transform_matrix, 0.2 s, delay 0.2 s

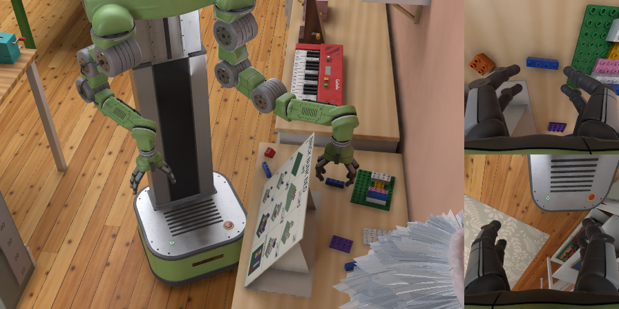R 159 -166 642, 0 0 -100, 0 100 0, 126, tips 18 -74 147, 18 74 147, -18 74 147, -18 -74 147. L 494 389 775, 0 0 -100, 62 79 0, 68, tips 18 42 144, 18 -42 145, -18 -42 145, -18 43 146. Base. Camera 1611 -382 2109, -69 25 -68, 36 93 -2
right matrix: -1.000 0.000 0.003 0.159 0.000 1.000 0.000 -0.166 -0.003 0.000 -1.000 0.642; gripper: 0.126; thumb: 0.018 -0.074 0.147; index: 0.018 0.074 0.147; middle: -0.018 0.074 0.147; ring: -0.018 -0.074 0.147
left matrix: -0.788 0.616 0.000 0.494 0.616 0.788 -0.001 0.389 0.000 -0.001 -1.000 0.775; gripper: 0.068; thumb: 0.018 0.042 0.144; index: 0.018 -0.042 0.145; middle: -0.018 -0.042 0.145; ring: -0.018 0.043 0.146
base: 0.000 0.000 0.000

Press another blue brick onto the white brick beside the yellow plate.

left matrix: -0.993 0.121 0.000 0.491 0.121 0.993 -0.001 0.392 0.000 -0.001 -1.000 0.776; gripper: 0.036; thumb: 0.018 0.028 0.130; index: 0.018 -0.022 0.131; middle: -0.018 -0.022 0.131; ring: -0.018 0.023 0.131
